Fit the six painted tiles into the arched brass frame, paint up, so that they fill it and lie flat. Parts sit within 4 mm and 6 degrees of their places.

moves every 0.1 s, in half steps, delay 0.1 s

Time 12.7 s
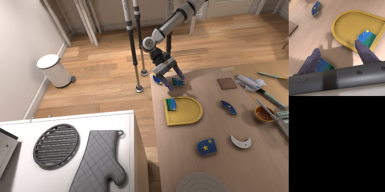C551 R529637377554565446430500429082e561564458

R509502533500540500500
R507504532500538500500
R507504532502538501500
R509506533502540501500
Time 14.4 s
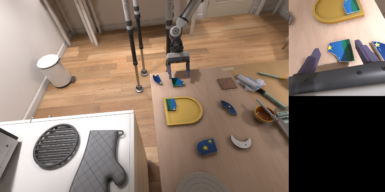C551 R533645394504565424400500494082e577552495

R497524486
R498518492
R499512497
hold
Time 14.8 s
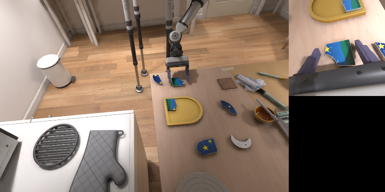C551 R533649391505565424400500494082e576557492

hold
hold
R500500500500500500473
hold
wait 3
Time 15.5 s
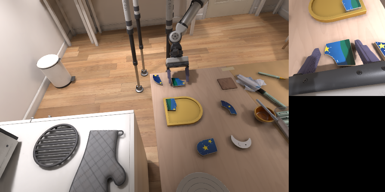C551 R532649391505565424400500494076e576558492

hold
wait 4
R499484494
R497466486
R493450461
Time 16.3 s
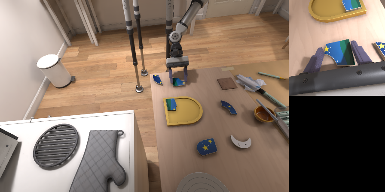C551 R532649391505565424400500494065e576557492

R486448435
R483456411
R480470402
R480482397
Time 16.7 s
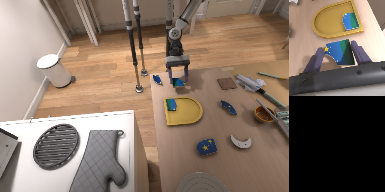C551 R530639380505565424400500494065e572547481

R480490394
R480498394
R480506397
R481516400
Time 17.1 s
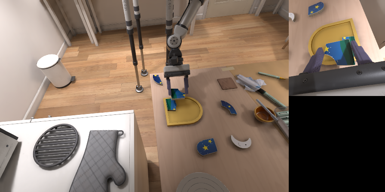C551 R526637356505565424400500494065e561546460

R483526408500498500500
R487530433
R494530462
R500520486
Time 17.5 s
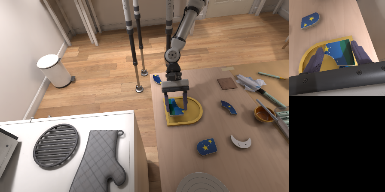C551 R523642340505565424400500493065e554550450

hold
hold
hold
R503502499
R504504498500502500500
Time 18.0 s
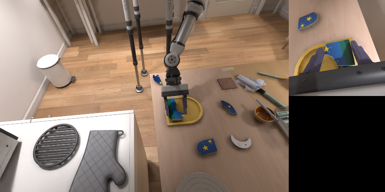C551 R523644339505565424400500493065e552553449

R502508497
R501510498
R500514500
R500514500
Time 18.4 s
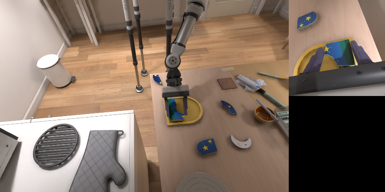C551 R523646338505565424400500494065e552555448

R498512499
R497510498
hold
hold
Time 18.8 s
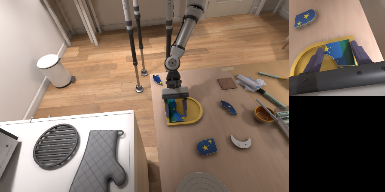C551 R523648338505565424400500494065e552557448

hold
R500502500500500500510
R500502500500500500507
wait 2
R500500500
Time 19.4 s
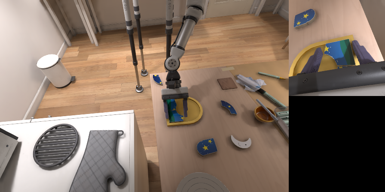C551 R523649338505565424400500494074e552557448

hold
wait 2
R497484508502498501500
R495470518506494502500
R490460539514486500500e493432503
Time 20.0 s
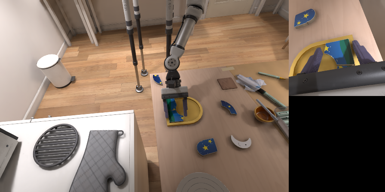C551 R523647339505565425400500493072e552556448

R485464558523480501482e494434505
R480470569528476505500e498444511
R481480574530474506500e504468512
R478488575530474506500e502476508
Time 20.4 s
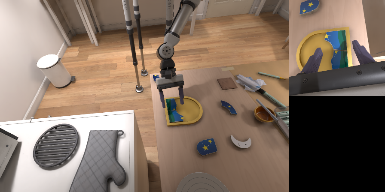C551 R520640350513576437402499479072e552544449

R478492575529474507500e497472505
R479496573528474509500
R481498574528474512500e504490508
R481502574528474512500e515512513
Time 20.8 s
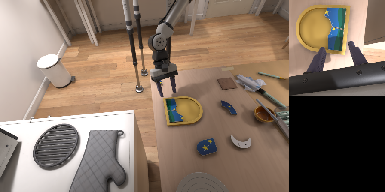C551 R515638365518587455407500462054e552539451

R481502574527474514500e517514514
R478504575527474514500
R478506575526474515500
R479510573525474517500
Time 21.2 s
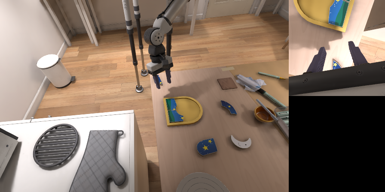C551 R511638380516596475416500446054e555540454

R481512574524474519500
R482518572524474519500e516514516
R480522569522476517500e516516516
R487526551519480515500e514520512
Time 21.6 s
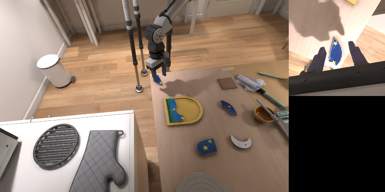C551 R507642396505600494428500430054e559543458

R491526535514482512500
R496518517507466507500
R498508506503442502500
R500500500500418500500e498496499
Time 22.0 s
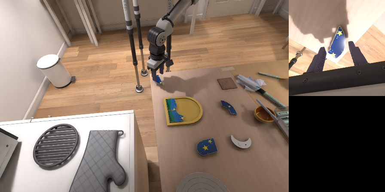C551 R505645401500600501442500419054e560546459

R500500500500406500500
R500500500500400500500e495490497
R500500500500396500500
R500500500500396500500e495490497
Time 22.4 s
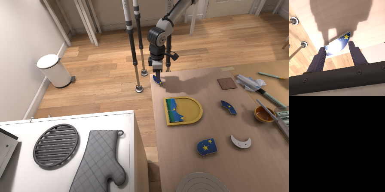C551 R505645401500600501503501400054e560545459

R500500500500396500500
R500500500500396500500e497492498
R500500500500396500500
R500500500500398500500e495492497
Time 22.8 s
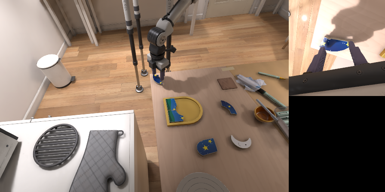C551 R505645401499600501569501428054e559544458

R500500500500398500500
R500500500500396500500e493490495
R500500500500398500500
R500500500501408498500
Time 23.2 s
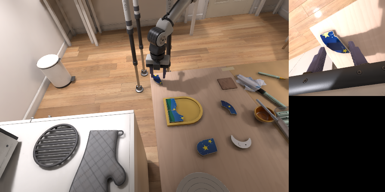C551 R505645401499600501600501491054e559543458

R500500500500424500500e495494497
R498500499500454500500
hold
hold
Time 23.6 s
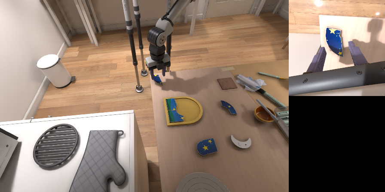C551 R505645401500600501594500534054e558541457

R502500501500500500500
hold
hold
R497510498
R494520498
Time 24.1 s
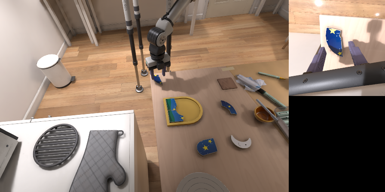C551 R505645401500600501594500535054e558541458

R492526497
R494524498
R497518498
R498510499
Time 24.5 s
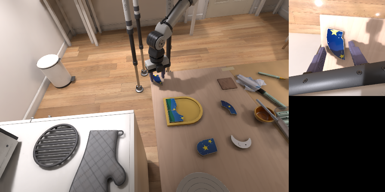C551 R504650400500600501594500535054e557545455

R500504500
hold
R500502500500500500473
hold
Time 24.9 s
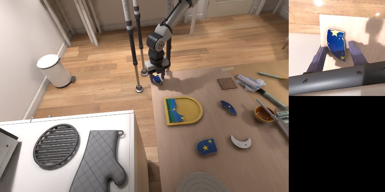C551 R504651400500600501594500535054e557545455

R500500500
hold
hold
hold
